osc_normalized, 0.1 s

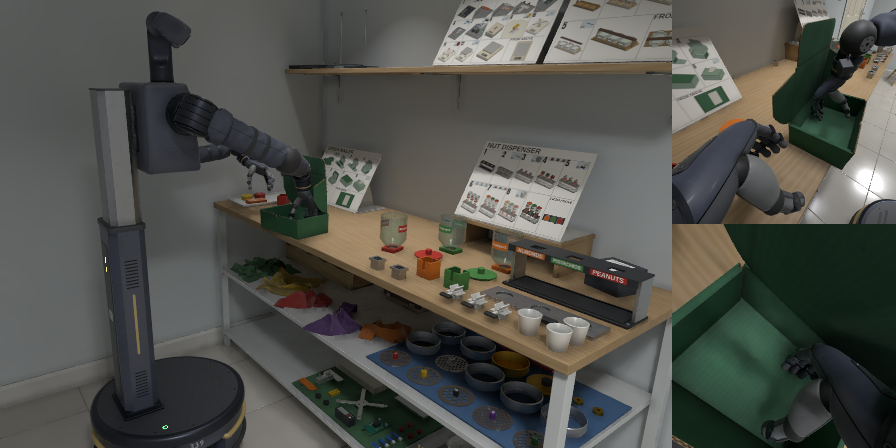R 554 12 817, -46 -10 -88, 86 19 -48, 74, tips 15 2 124, 21 90 126, 4 92 125, -12 92 122, -28 94 108. L 526 285 920, -30 -50 -81, -85 53 -1, 64, tips 15 -8 125, 21 -86 126, 4 -87 125, -13 -87 122, -28 -89 109. Base. Camera -496 -1687 1354, 57 78 -26, 81 -58 2

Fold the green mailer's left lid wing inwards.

[0.000, 0.000, 0.000, 0.000, 0.000, 0.000, -0.90, 0.000, 0.000, 0.000, 0.000, 0.000, 0.000, 0.000, 0.000, 0.000, 0.000, 0.000, 0.000, 0.000, 0.000, 0.000, 0.065, -0.005, -0.003, -0.061, 0.022, 0.093, -0.33, 0.000, 0.000, 0.000, 0.000, 0.000, 0.000, 0.000, 0.000, 0.000, 0.000, 0.000, 0.000, 0.000, 0.000, 0.000, 0.000, 0.000, 0.000]
